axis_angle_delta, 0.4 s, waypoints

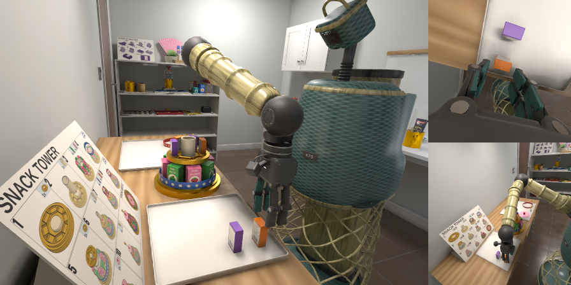R 600 143 90, 0 0 -100, -31 -95 0, 50. Camera 1007 441 400, -58 -76 -29, -80 60 5

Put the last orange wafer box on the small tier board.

position: 0.0 0.0 -2.9; rotation: 0.05 0.06 -1.00 0.4
